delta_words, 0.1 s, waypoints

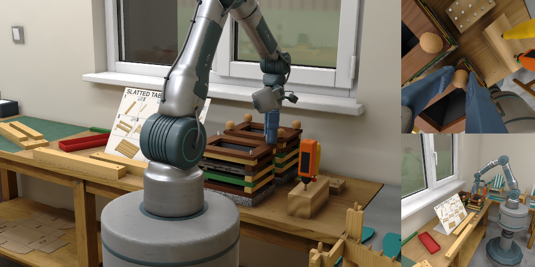R 230 460 1601, -1 100 -1, 7 -1 -100, 29. Base. Camera 647, 0 27 96, 100 0 0

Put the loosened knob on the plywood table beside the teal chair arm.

R right 6 up 3 away 3 ccw 28 close 11 B500499500
